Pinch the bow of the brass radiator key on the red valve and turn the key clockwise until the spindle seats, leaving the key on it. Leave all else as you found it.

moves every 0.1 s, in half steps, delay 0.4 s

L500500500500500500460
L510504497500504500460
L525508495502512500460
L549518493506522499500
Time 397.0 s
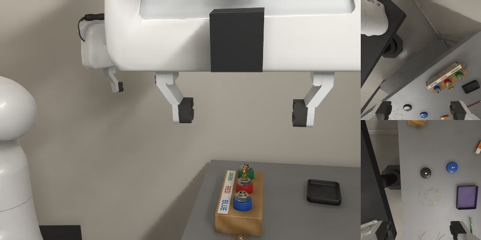C515 R511520323503599514598500478080e400510317 L480530424507600495580497560080e372483368

L570526488510530499460
L587534484514536500480
L595540483516540500500
L595546483516544500500e582450534
L595550487518544501500
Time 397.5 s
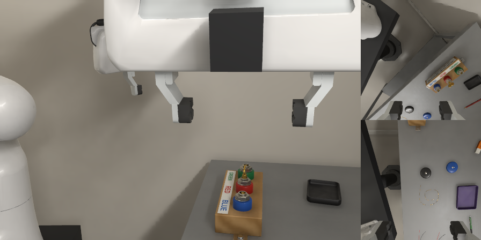C515 R511520323503599514598500478080e400510317 L488533423506600498587496549040e376479370

L591556487520542503500
L587564486522542505500
L570564488520538505500
L550560491516532502500
L529550496512524502500e548496521
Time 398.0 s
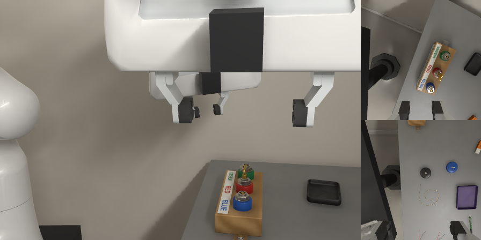C515 R511520323503599514598500478080e400510317 L513545419505599511599494511030e397464380

L512536498508516501500
L502520500504510501500
L500508502
L502502502500500498500
L500500500
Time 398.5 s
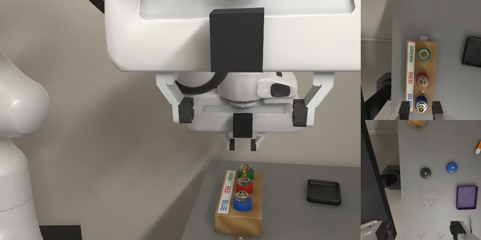C515 R511520323503599514598500478080e400510317 L528560416504597524598500481030e419458391

hold
L502506502
L504516503
L503526505
L503534505
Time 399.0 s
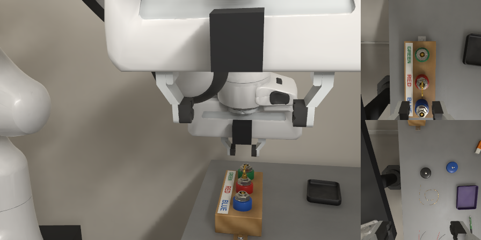C515 R511520323503599514598500478080e400510317 L528562417506597525598500478030e420458392

L504532503
L502524500
L498512500
hold
hold
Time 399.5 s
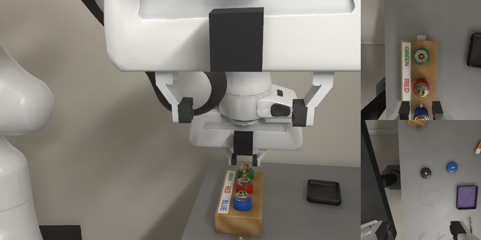C515 R511520323503599514598500478080e400510317 L529568417505597525598500478030e424458395

L500500500500498500494
hold
L500500500500500500500
hold
L500500500500500500494
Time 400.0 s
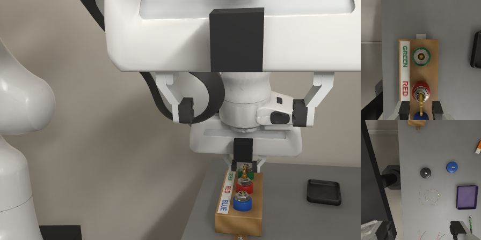C515 R511520323503599514598500478080e400510317 L529570417506597525598500478030e427458396

hold
L500500500500500500494
hold
L500500500500500500496
hold
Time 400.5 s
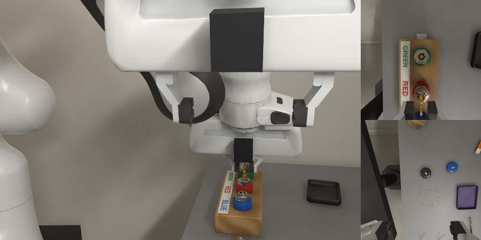C515 R511520323503599514598500478080e400510317 L529570418505597525598500479018e427458396

L500500500500500500497
hold
hold
L500502500500504500500
L500502500500510500500
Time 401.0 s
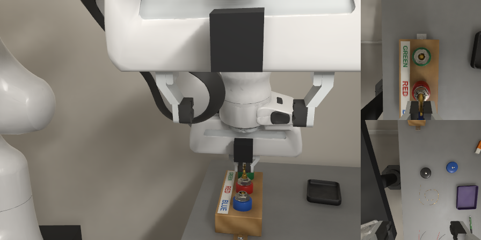C515 R511520323503599514598500478080e400510317 L529570418506597525598500479002e427458396

L500502500500518500500
L500502500500526500500
L500502500500534500500
L500502500500536500500
L500502500500538500500
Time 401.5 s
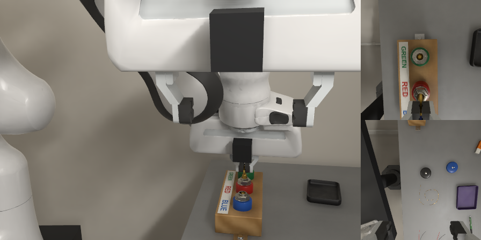C515 R511520323503599514598500478080e400510317 L529571418507597525597500474002e427458396

L500502500500538500500
L500502500500538500500
L500502500500538500500
L500502500500538500500
L500502500502536500500
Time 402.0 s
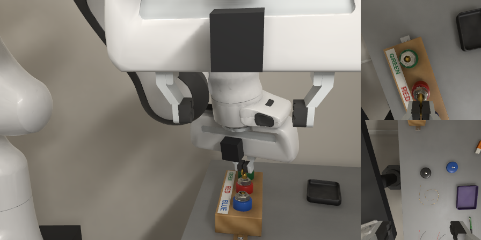C515 R511520323503599514598500478080e400510317 L529571417515597521583500444002e425456401

L500502500502536500500
L500502500500538500500
L500502500500538500500
L500502500500538500500
L500502500500538500500
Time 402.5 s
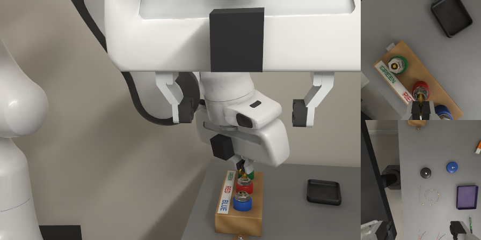C515 R511520323503599514598500478080e400510317 L529571417521596515558500419002e424455406

L500502500502538500500
L500502500502536500500
L500502500500536500500
L500502502500538500500
L500502500500538500500
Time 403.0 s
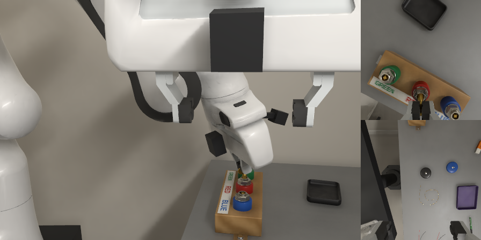C515 R511520323503599514598500478080e400510317 L529571417525597506525500403002e423455410

L500502500500536500500
L500502500502538500500
L500502500502538500500
L500502502500538500500
L500502502500538500500
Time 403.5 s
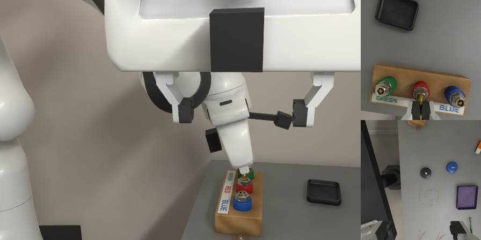C515 R511520323503599514598500478080e400510317 L529571418526597497490500401002e424454412

L500502502500536500500
L500502500500536500500
L500502500500536500500
L500502502502538500500
L500502502502538500500
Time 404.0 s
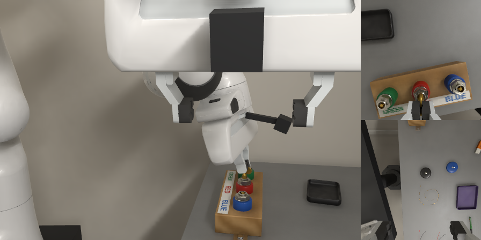C515 R511520323503599514598500478080e400510317 L529571418523597488455500411002e424454414

L500502502500536500500
L500502502500536500500
L500502502500538500500
L500502502500538500500
L500502502500536500500
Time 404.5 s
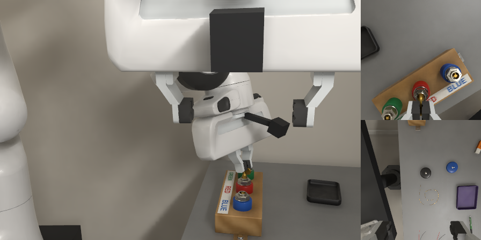C515 R511520323503599514598500478080e400510317 L529571418518597481426500432002e425455416

L500502502502536500500
L500502502500536500500
L500502502500538500500
L500502502500538500500
L500502502502536500500
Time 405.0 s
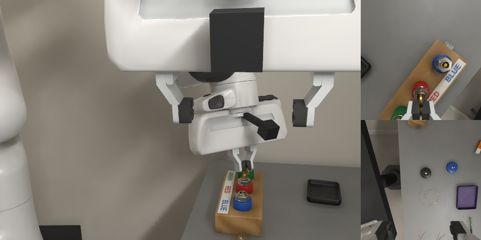C515 R511520323503599514598500478080e400510317 L529571418510597476407500463002e427455418

L500502502502536500500
L500502502500538500500
L500502502500536500500
L500502502500534500500
L500502502500532500500
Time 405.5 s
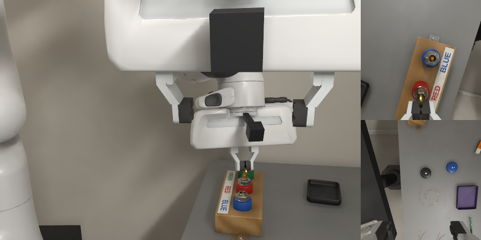C515 R511520323503599514598500478080e400510317 L529571418501597474400500497002e430455420

L500502502500528500500
L500502502500522500500
L500502502500518500500
L500502502502514500500
L500502502502510500500
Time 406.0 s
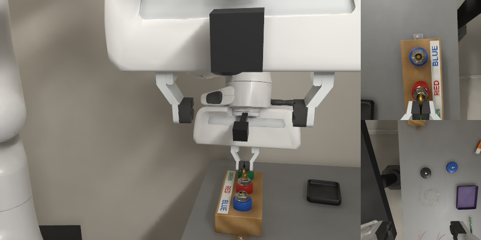C515 R511520323503599514598500478080e400510317 L529571418492597475405500530002e433456422

L500502502500508500504
hold
hold
hold
hold
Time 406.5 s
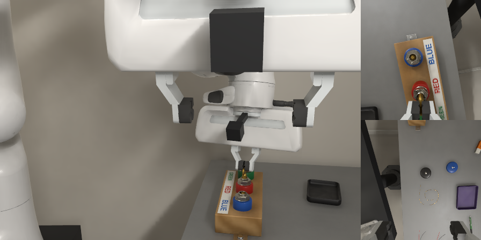C515 R511520323503599514598500478080e400510317 L529571418489597476409500541003e434457423

hold
hold
L500502502500502500537
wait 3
L500498498
L500488498
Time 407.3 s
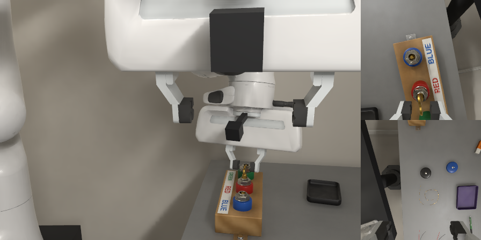C515 R511520323503599514598500478080e400510317 L529571418489597476409500542035e434457423

L500476500
L500460500
L498446500
L490430501
L480424499
L474428500e447492458
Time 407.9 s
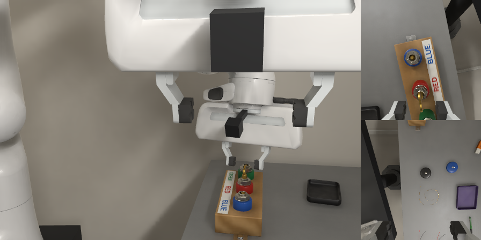C515 R511520323503599514598500478080e400510317 L529568418489597476410500543040e433456422

L472438500
L476454501
L484472500
L492488501
L498498500
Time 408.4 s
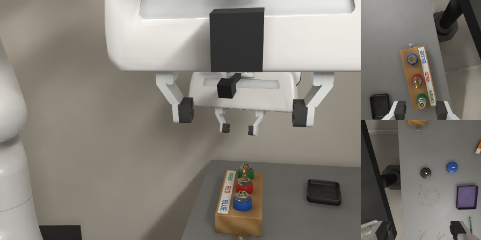C515 R511520323503599514598500478080e400510317 L525550418490597476410501543040e420454414

hold
hold
hold
hold
hold
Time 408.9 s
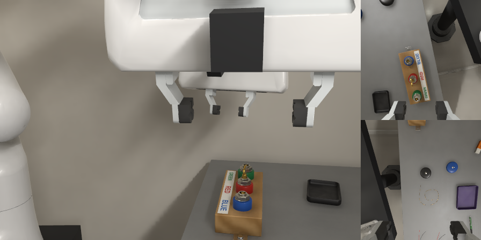C515 R511520323503599514598500478080e400510317 L521543418489597476410500543040e415454410

hold
hold
hold
hold
hold
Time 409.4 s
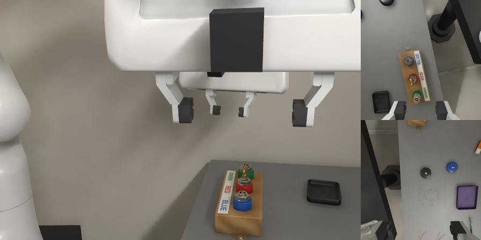C515 R511520323503599514598500478080e400510317 L521543418489597476410500543040e415454410

hold
hold
hold
hold
hold
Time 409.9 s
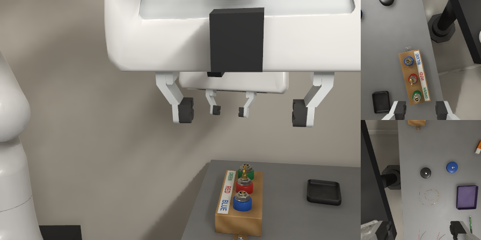C515 R511520323503599514598500478080e400510317 L521543418489597476410500543040e415454410

done
